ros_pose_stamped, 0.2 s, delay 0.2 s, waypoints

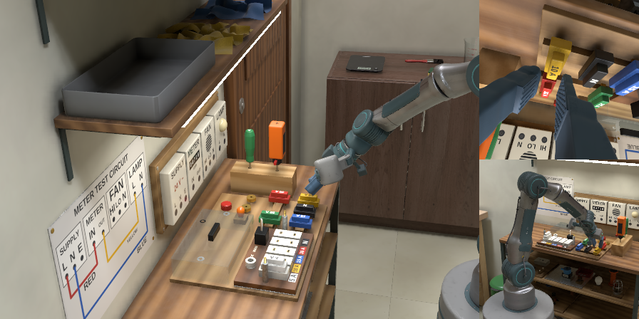R 445 -342 84, 59 -18 -79, 35 93 5, 23. Base. Camera 740 1211 984, -5 -89 -45, -100 8 -4
pose: {position: {x: 0.4451, y: -0.3424, z: 0.0836}, orientation: {x: 0.177, y: 0.929, z: -0.037, w: 0.323}}
gripper: {position: 0.0234}
base: {forward: 0.0000, left: 0.0000, turn_left: 0.000}

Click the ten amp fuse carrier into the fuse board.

pose: {position: {x: 0.4607, y: -0.3472, z: 0.0647}, orientation: {x: 0.176, y: 0.930, z: -0.033, w: 0.322}}
base: {forward: 0.0004, left: 0.0006, turn_left: 0.000}
